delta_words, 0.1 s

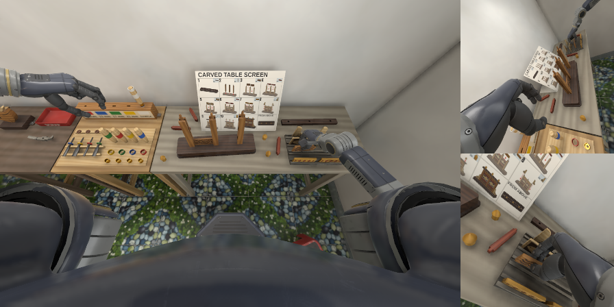R 347 635 376, 0 100 1, 1 -1 100, 3, tips 14 37 125, 25 54 126, 6 56 125, -10 40 61, -21 40 55. L -424 356 344, 17 98 12, -81 21 -55, 37, tips 15 -21 124, 23 -73 125, 6 -73 125, -10 -40 66, -21 -39 60. Base. Head 0 62. Camera 714, 0 88 47, 100 0 0

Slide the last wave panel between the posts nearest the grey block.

R left 22 up 42 away 3 ccw 1 close 3t503516495i497491496m500493497r500500498l500500499 L right 0 open 1t500499500i500500500m500500500r500500499l500500500 B500500500
